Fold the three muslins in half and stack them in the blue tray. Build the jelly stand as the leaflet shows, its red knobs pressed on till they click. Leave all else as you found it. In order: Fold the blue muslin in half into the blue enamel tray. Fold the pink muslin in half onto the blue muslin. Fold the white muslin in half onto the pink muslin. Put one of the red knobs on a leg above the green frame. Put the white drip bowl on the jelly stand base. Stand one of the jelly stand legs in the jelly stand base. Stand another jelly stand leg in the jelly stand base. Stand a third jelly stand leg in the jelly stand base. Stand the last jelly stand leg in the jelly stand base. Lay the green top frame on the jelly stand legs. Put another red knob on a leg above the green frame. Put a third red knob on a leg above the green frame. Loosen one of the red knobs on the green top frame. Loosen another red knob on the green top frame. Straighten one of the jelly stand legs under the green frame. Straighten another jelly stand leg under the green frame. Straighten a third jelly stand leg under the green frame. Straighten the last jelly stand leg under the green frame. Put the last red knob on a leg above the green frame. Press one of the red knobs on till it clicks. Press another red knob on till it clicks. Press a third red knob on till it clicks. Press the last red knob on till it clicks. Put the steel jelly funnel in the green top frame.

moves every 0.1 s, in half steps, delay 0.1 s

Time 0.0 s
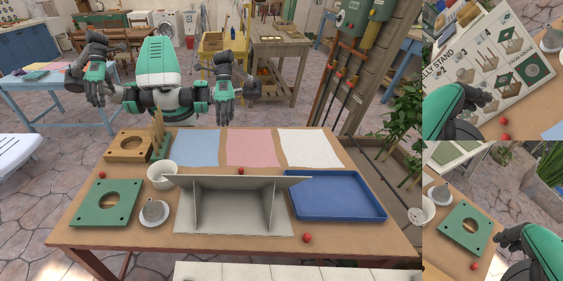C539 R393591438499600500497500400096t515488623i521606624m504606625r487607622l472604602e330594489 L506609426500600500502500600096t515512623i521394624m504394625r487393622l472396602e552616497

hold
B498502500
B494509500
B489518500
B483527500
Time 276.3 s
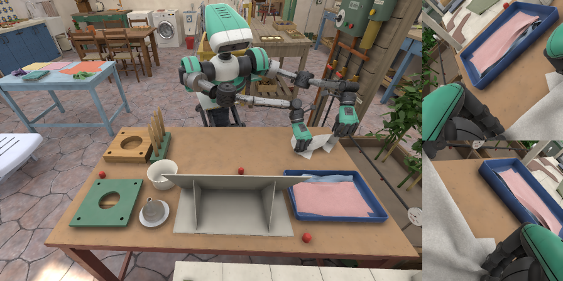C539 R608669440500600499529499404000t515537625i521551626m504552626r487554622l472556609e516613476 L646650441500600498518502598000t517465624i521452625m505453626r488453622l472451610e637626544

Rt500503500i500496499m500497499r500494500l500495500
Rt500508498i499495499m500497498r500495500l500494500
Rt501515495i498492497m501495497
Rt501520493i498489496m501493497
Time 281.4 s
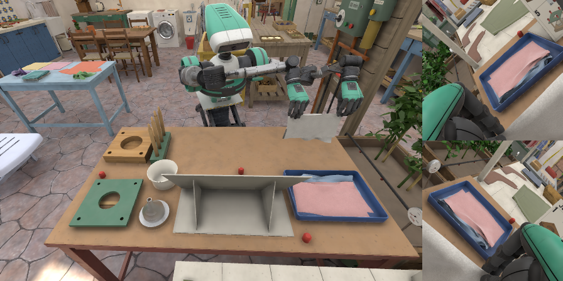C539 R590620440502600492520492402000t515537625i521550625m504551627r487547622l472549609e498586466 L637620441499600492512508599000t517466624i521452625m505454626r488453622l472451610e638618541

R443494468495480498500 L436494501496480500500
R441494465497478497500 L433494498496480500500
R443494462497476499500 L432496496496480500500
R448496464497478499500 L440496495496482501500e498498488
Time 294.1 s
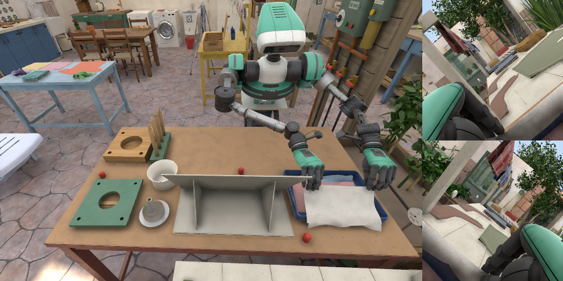C539 R589646365509583446514445418000t515536625i521549625m504550627r487547622l472549609e513612462 L635646362489584446517555582000t517466624i521453625m504454625r488453622l472451610e683639482

R500528545e480498503 L499528543
R501530542e487472501 L501530542
R501532540e495454498 L501534540
R502532538503500501500e504446499 L500534539
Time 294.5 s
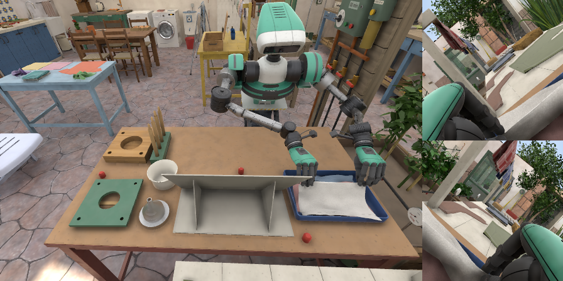C539 R589653374509583445514445418000t515536625i521549625m504550627r487547622l472549609e508609463 L636653372490584446517555582000t517466624i521453625m504454625r488453622l472451610e688642491

R500532534e512450498 L500532534
R500526528e515454499 L501528530
R500524522e515466499 L498524522
R501516515e513476499 L499516515
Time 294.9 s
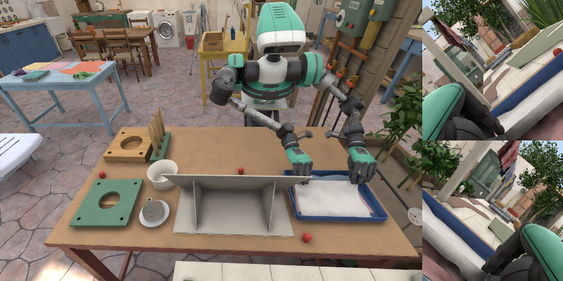C539 R590659381509584446514445418000t515536625i521549625m504550627r487547622l472549609e511600463 L636660379490584446517555582000t517466624i521453625m504454625r488453622l472451610e691645496

R498508507e509484501
R500502504
hold
hold
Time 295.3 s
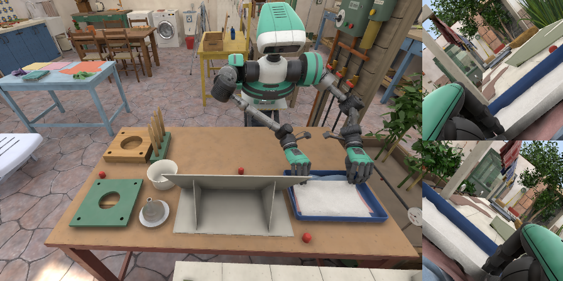C539 R590661382509584446514445417000t515536625i520549625m504550627r487547622l472549609e512598463 L636661380490584446517555582000t517466624i521453625m504454625r488453622l472451610e691645497

hold
L500500500
R500500504 L500502504
R501506508e506490500 L501508508
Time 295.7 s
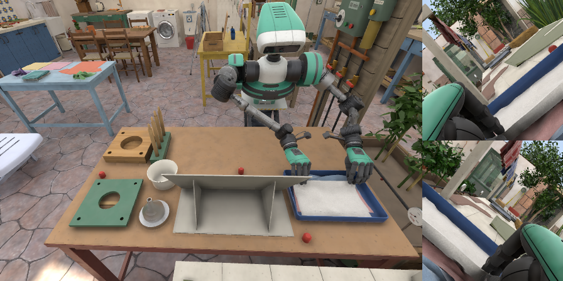C539 R590661382509584446514446417000t515536625i520549625m504550627r487547622l472549609e512598463 L636661380490584446517555582000t517466624i521453625m504454625r488453622l472451610e691645497

R500512511e513484499 L500510511
R500512511e513484499 L500512511
R499510509e511486500 L499508509
hold
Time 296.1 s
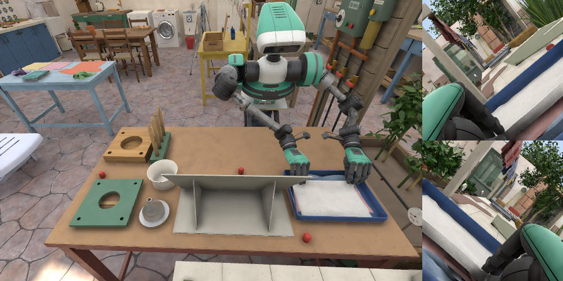C539 R590663384509584446514445417000t515536625i520549625m504550627r487547622l472549609e514595463 L636663382490584446517555582000t517466624i521453625m504454625r488453622l472451610e691646499

L501500502
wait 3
Rt501518494i500492497m500495497r500502500l500501501 Lt500486495i500507497m500502498r500498500l500499500
Rt501507496i500502499m500503498r500509500l499507501 Lt499494498i500497500m500493500r499491501l499494500
Rt500496498i500514501m500512499r500513500l501512500 Lt498502500i500486502m500485501r500487501l499485501
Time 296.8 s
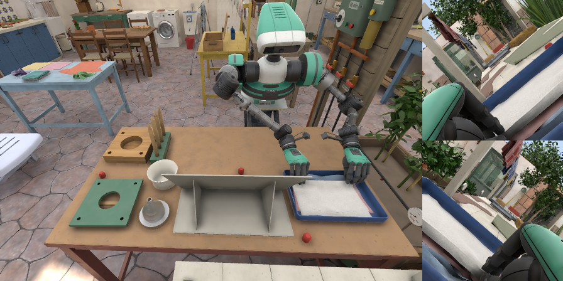C539 R590664385509584446514446417000t515536625i521550625m504550627r487547622l472550609e515595463 L636664382490584446517555582000t517466624i521453625m504454625r488453622l472451610e692646500

Rt500491500i500516501m500514500r500515500l500515500 Lt498505500i500482502m500482501r500485500l500485500
Rt500489501i500513500m500512500 Lt499507501i500482501r500489499
Rt500494501i500505499m500505500r500506500l500507500 Li500492499l501494499
hold
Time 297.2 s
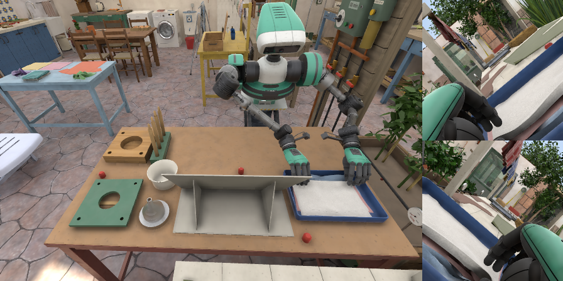C539 R590664385509584446514446417020t515530624i521565626m504564626r487563622l472565610e515595463 L636664382490584446517555582019t515470624i521436627m504436625r487437622l472435610e692646499

Li500501499
hold
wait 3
R499492503500502500500 L499492503
R498482505500506500500 L500482504
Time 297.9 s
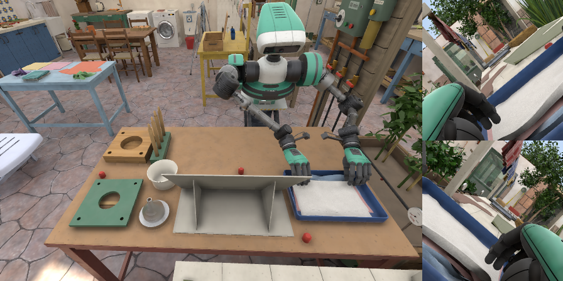C539 R590664385508584446514446417023t515528625i521566625m504566625r487566622l472568610e515595463 L636664382490584446517555582023t515472625i521435625m504434625r487434621l472432609e692646499

R499470509502508499500 L501470508502500499500
R501462513504506500500 L501462513506502500500
R500454517511504500500 L500454517510500498500
R499450520516502502500 L499450520514500497500
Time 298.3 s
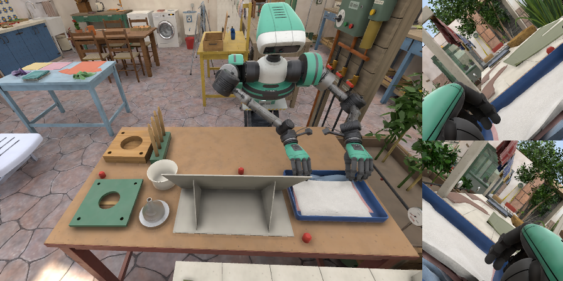C539 R589657387506586449511449415023t515528625i521566625m504566625r487566622l472568610e514589464 L636657385490586450518551584023t515472625i521435625m504434625r487434621l472432609e694642499

R500448522518500502500 L500450523518500495500
R502450523518500502500 L500452523518500497500
R500454523518500502500 L500454523520500497500
R502456523520500503500 L498456522520500497500
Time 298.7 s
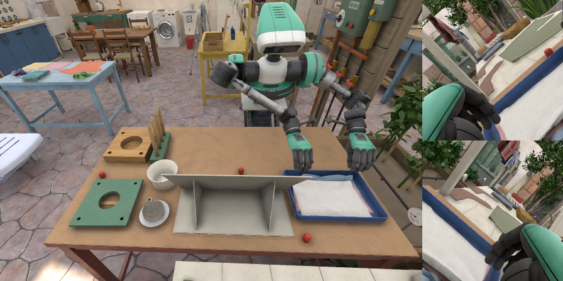C539 R589648391505591459511458410023t515528625i521566625m504566625r487566622l472568610e512583466 L636648389492591459519542589023t515472625i521435625m504434625r487434621l472432609e695637497

R500458523520500503500 L499458524520500497500
R502458523520500503500 L499460524520500497500
R502464521518500502500 L500464522518500495500
R501468519515500501500 L500470517516500496500e497478482
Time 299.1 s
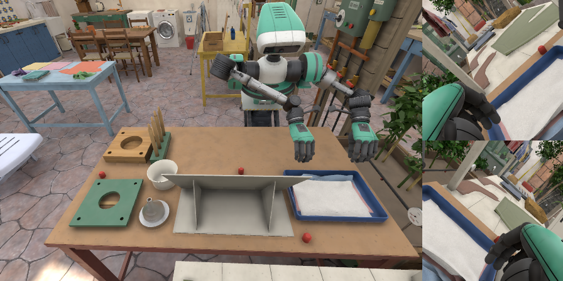C539 R590640397503596473512473404023t515528625i521566625m504566625r487566622l472568610e511575470 L636640395495596473520527594023t515472625i521435625m504434625r487434621l472432609e695632492

R499478515511500502500 L501480513512500498500
R500484511507500502500 L500484511508500499500
R500492506504500500500
L501496502502500499500
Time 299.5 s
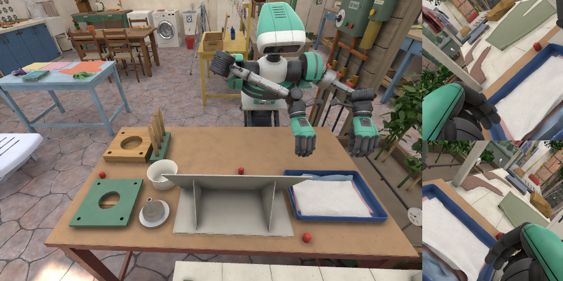C539 R590637400502598479512479403023t515528625i521566625m504566625r487566622l472568610e511573471 L636637398496598479520521596023t515472625i521435625m504434625r487434621l472432609e695629490

R500500500
hold
hold
L501498502
L503498503 B500500499
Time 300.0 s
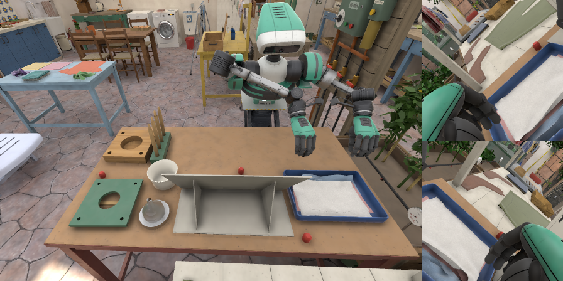C539 R590637400502598479512479403023t515528625i521566625m504566625r487566622l472568610e510573471 L636637397496598480520521596023t515472625i521435625m504434625r487434621l472432609e694629489

L508500505500498500500 B501499497
L512500508 B502499495
L514500509500498500500 B503498494
L519500510500498500500 B503498492
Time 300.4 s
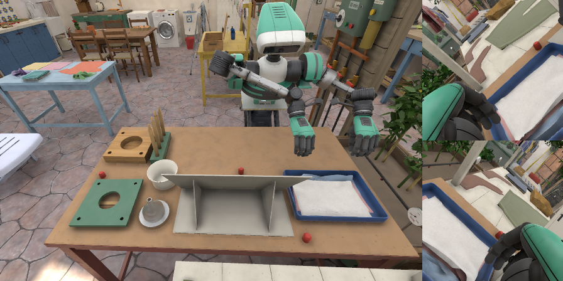C539 R588637400502598479511479403023t515528625i521566625m504566625r487566622l472568610e509573471 L636636398496598479520521596023t515472625i521435625m504434625r487434621l472432609e695628490

L525500514500496500500 B503498491
L526498518500496500500 B503498490
L531498520500494500500 B504497489
L535498519500494500500 B505496487
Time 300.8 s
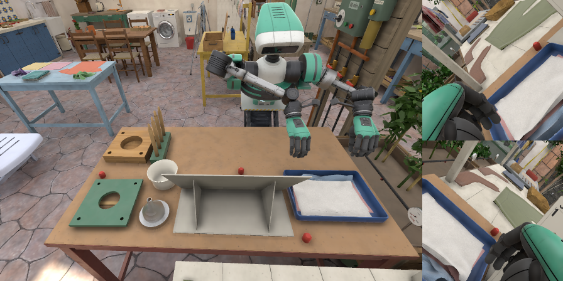C539 R583637398502598479508479403023t515528625i521566625m504566625r487566622l472568610e506573472 L636637398496598479520521596023t515472625i521435625m504434625r487434621l472432609e696626490

L536500521500494500500 B505496485
L539500524502494499500 B505496484
L542498527500494500500 B506496483
L547498527500494500500 B506496483
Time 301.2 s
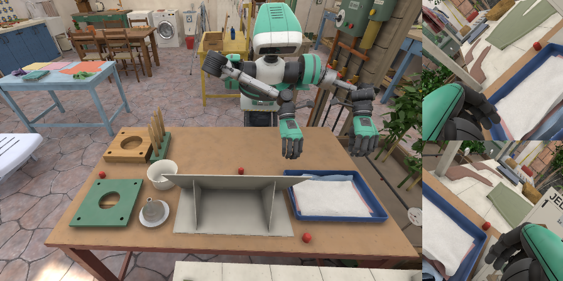C539 R575637396501598479504479402023t515528625i521566625m504566625r487566622l472568610e501573473 L636637398496598480520521596023t515472625i521435625m504434625r487434621l472432609e698621492

L547500527500494500500 B506496482
L548500529500492500500 B507496481
L549498533500492500500 B507495480
L550498530500492500500 B507495480
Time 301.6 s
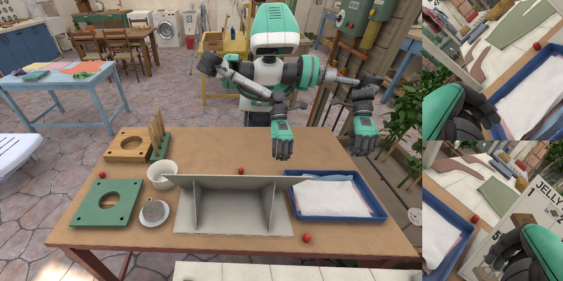C539 R565636394500598479499479402023t515528625i521566625m504566625r487566622l472568610e495573475 L636637398496598479520522596023t515472625i521435625m504434625r487434621l472432609e699606495

L553498531502492499500 B507495480
L553496533500492500500 B508495479
L555498532500492500500 B507494479
L553500531500492500500 B507495479
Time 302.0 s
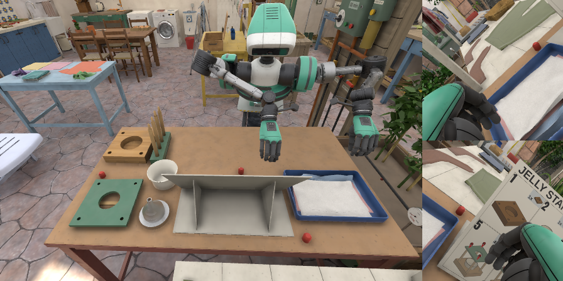C539 R555636393499598479494479402023t515528625i521566625m504566625r487566622l472568610e490573477 L636636398496598479521521596023t515472625i521435625m504434625r487434621l472432609e696590498

L553498531502492499500 B507495480
L553498531500492500500 B507495480
L555500530500492500500 B507495480
L550498530500492500500 B507495480
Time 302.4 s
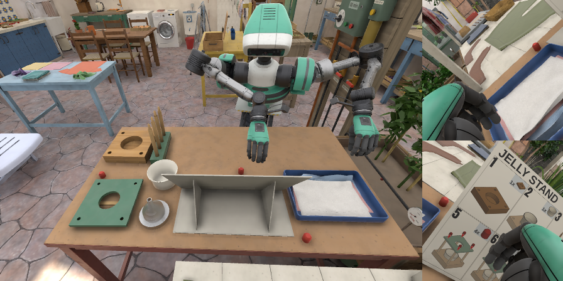C539 R543637392497598479488479403023t515528625i521566625m504566625r487566622l472568610e482573480 L636637398496598479521521595023t515472625i521435625m504434625r487434621l472432609e687577502

L548498529502492499500 B507495481
L547500527502492499500 B506495482
L544500526500492500500 B506496483
L542500527500494500500 B506496483
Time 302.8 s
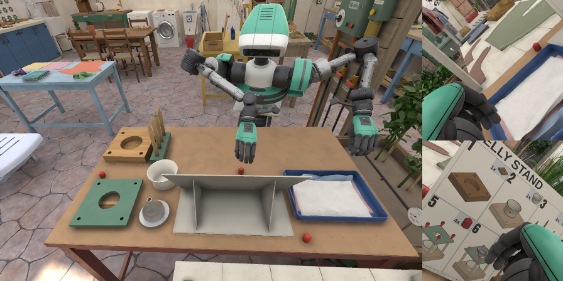C539 R532637392496598480483479404023t515528625i521566625m504566625r487566622l472568610e476573483 L636637398497598479521521596023t515472625i521435625m504434625r487434621l472432609e680572504

L539498524500494500500 B506496484
L536498521500494500500 B505497486
L533500519502494499500 B505497487
L531500518500496500500 B504497488
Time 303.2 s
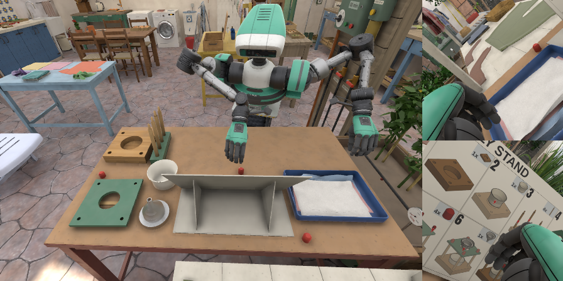C539 R523637392496598480479479405023t515528625i521566625m504566625r487566622l472568610e472573485 L635636398496598479521521596023t515472625i521435625m504434625r487434621l472432609e675570506

L527500515500496500500 B504497489
L523498515 B503498491
L520498512500498500500 B503498493
L516500509500498500500 B502499494
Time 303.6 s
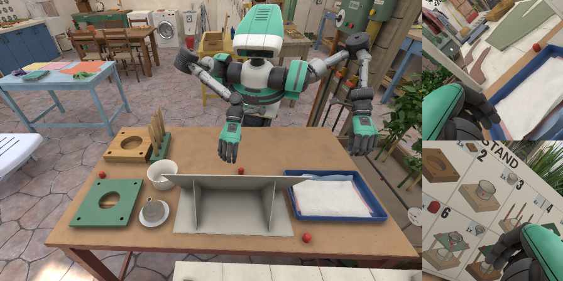C539 R518637392495598480476479405023t515528625i521566625m504566625r487566622l472568610e470573487 L635636398496598479521521595023t515472625i521435625m504434625r487434621l472432609e672570506

L511500506 B501499496
L506500504500498500500 B501499497
L505498502
hold
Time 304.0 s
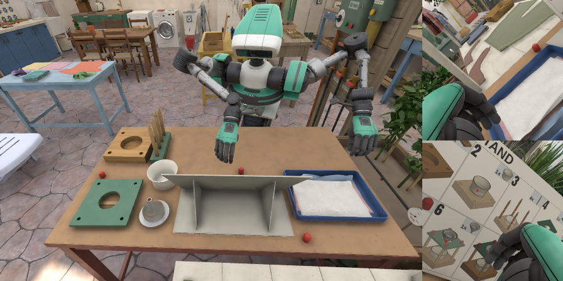C539 R516636393495598480475479406023t515528625i521566625m504566625r487566622l472568610e468573488 L635637398496598479521521595023t515472625i521435625m504434625r487434621l472432609e670570507

hold
hold
hold
Lt500503500i500495501m500498500
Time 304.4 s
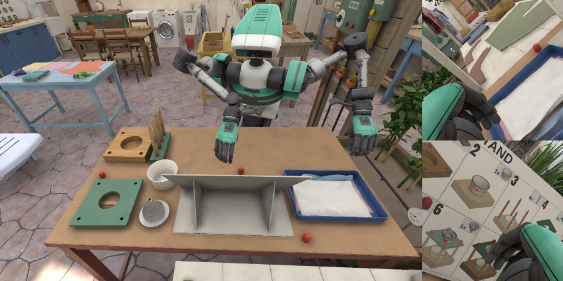C539 R516637392495598480475479406023t515528625i521566625m504566625r487566622l472568610e468573487 L635636398496598479521521595023t515472625i521435625m504434625r487434621l472432609e670570507

Lt500515502i501482503m500489502r501510494l501505499
Lt500529501i502471501m501475502r502525476l505519490
Lt500534498i502470498m502466500r502524460l507529471
Lt501525496i502478496m502472498r502513455l505521459
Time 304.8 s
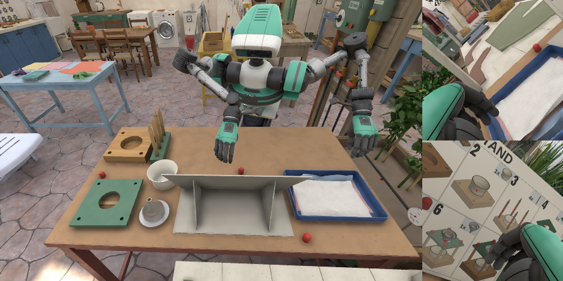C539 R516637392495598480475479406023t515528625i521566625m504566625r487566622l472568610e468573487 L635636398496598479521521595065t515493627i522411628m504416628r489454605l476446603e670570507

Lr500502471l502509466
Lr500498488l500501483
Lr500499496l500500495
Lm500499500l500500498
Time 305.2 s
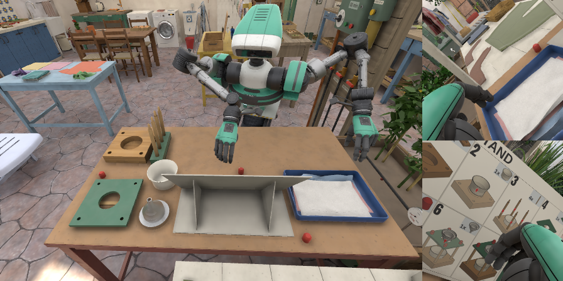C539 R516637392495598480475479406023t515528625i521566625m504566625r487566622l472568610e468573487 L635636398496598479521521595096t515511623i524395624m506395626r490460568l479462564e670570507

Ll501500498
hold
Ll500500498
hold
hold
Ll500499499
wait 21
L498500490500502500500t500496501i500502501m500501500
L493500477499506498500t500488502i500511502m500507500
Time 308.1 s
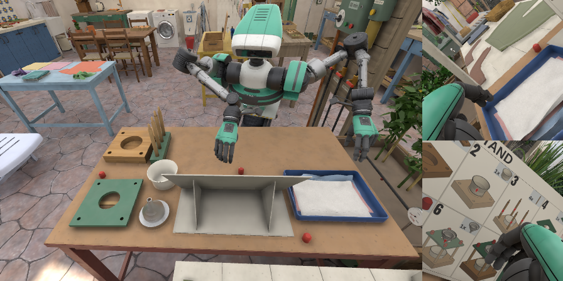C539 R516637392495598480475479406023t515528625i521566625m504566625r487566622l472568610e468573487 L635636398496598479521521595096t515512623i524395624m506394626r490460566l478461560e671570506

L489502459501512497500t500483501i500515501m500512500
L484504448500516496500t500486501m500511500
L480504437500518496500t499489500i500508499m500511500
L475504430499520496500t499488500i500510500m500512500
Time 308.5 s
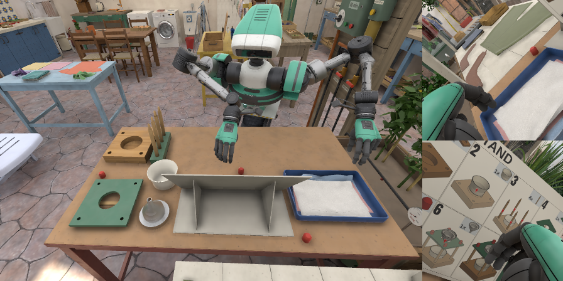C539 R516637392495598480475479406023t515528625i521566625m504566625r487566622l472568610e468573487 L632637389496598480530520593072t515495625i524410625m506406626r490460566l478461560e674574495

L472506427500522496500t500494500i500512500m500512500
L470506428500522496500t500496500i500505500m500511500
L467508431498522494500t500498500i500504500m500505500
L466508434498520494500m500504500
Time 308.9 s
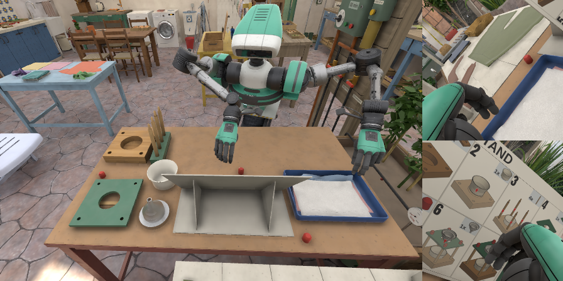C539 R516637392494598480475479406023t515528625i521566625m504566625r487566622l472568610e468573487 L626638374496598481544518588051t515487625i524420625m506420626r490460566l478461560e676585478

L463508437498520494500t500501500i500501500m500501500
L461508438500522496500t501495499i500503499m500504499r500500499l501500499
L459510439500522496500t500498500i500501500m500501500r500500501l501500500
L457510439499522496500t500495500i500503500m500502500r500500499
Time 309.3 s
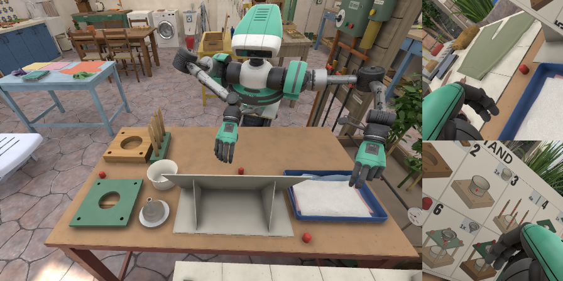C539 R516637393494598480475479406023t515528625i521566625m504566625r487566622l472568610e468573488 L619640362497598482558517580045t515484624i524423625m506424625r490460566l479461559e673601462

L452508441498522494500t500501500i500499500m500499500r500500501
L448510443498522494500i500499500
L444512444500522496500
L442514445500522496500
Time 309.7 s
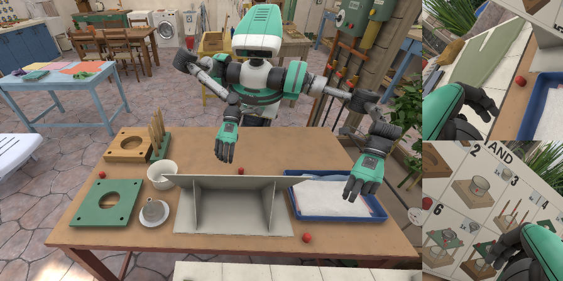C539 R516637392494598480475479406023t515528625i521566625m504566625r487566622l472568610e469573487 L609642350497598482570515570045t515483624i524423625m506423625r490460566l479461560e662618446

L439516448499522496500
L439518453498522494500
L439518457498522494500
L439520459500522496500
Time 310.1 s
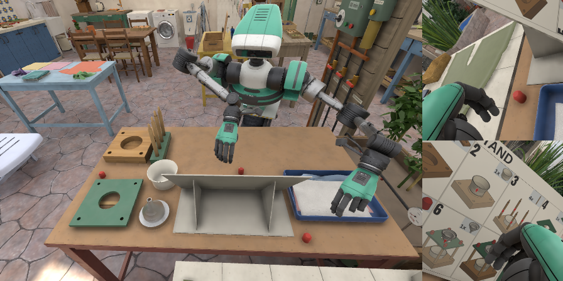C539 R516637392494598480475479406023t515528625i521566625m504566625r487566622l472568610e469573487 L597646340497598483581512558046t515484624i524423625m506423625r490460566l479461560e645623434

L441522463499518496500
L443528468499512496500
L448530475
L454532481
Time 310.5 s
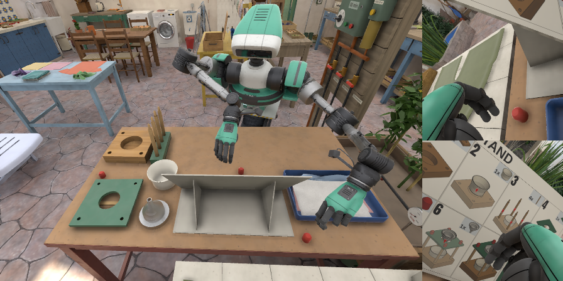C539 R516637392494598480475479406023t515528625i521566625m504566625r487566622l472568610e469573487 L585651332498599483587510548046t515484624i524423625m506423625r490460566l479461560e631623427

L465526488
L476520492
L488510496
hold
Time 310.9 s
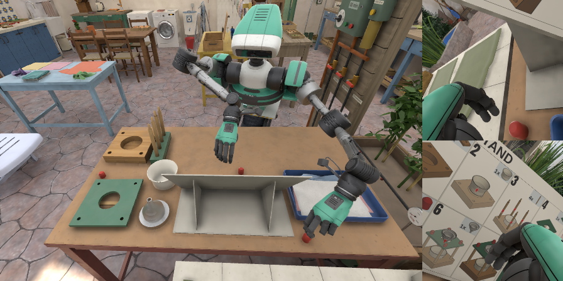C539 R516637392495598480475479406023t515528625i521566625m504566625r487566622l472568610e468573487 L578656330498599483587510548046t515484624i524423625m506423625r490460566l479461560e626624426

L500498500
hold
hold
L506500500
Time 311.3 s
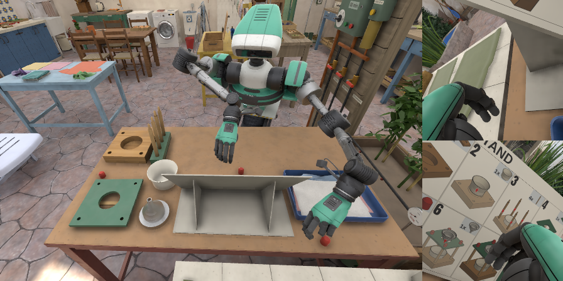C539 R516637392495598480475479406023t515528625i521566625m504566625r487566622l472568610e468573487 L578656330498598483587510548046t515484624i524423625m506423625r490460566l479461560e626624426

L514500497
L524500495
L529502493
L533506492
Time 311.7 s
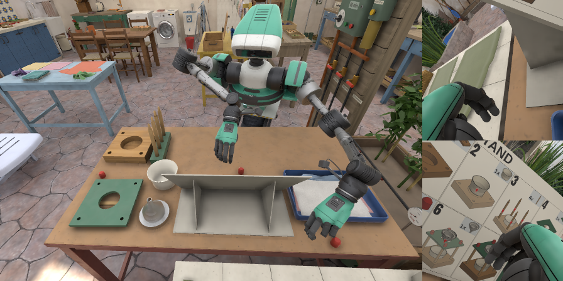C539 R516637392495598480475479406023t515528625i521566625m504566625r487566622l472568610e468573487 L581656329498598483587510548046t515484624i524423625m506423625r490460566l479461560e627624426

L531510492
L526514494
L520520497
L512528498
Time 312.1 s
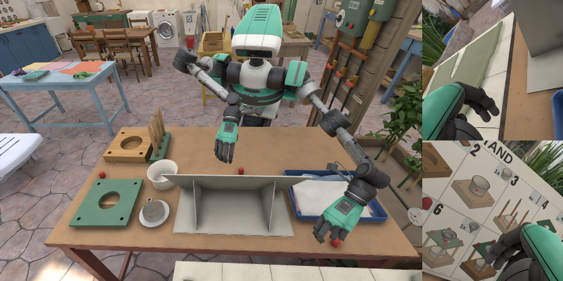C539 R516637392495598480475479406023t515528625i521566625m504566625r487566622l472568610e468573487 L587659327498598483587511548046t515484624i524423625m506423625r490460566l479461560e627623426

L508534499
L502534499e501506502
L500530500
L500520500
